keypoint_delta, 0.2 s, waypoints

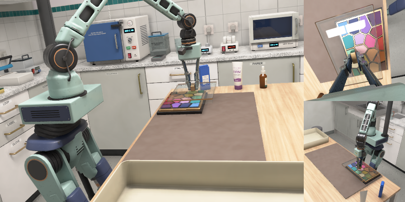R 144 346 1402, 2 100 0, -97 2 24, 18. Base. Camera 447, -3 27 96, 99 12 0

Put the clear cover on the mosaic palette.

R468504508489500502507500497
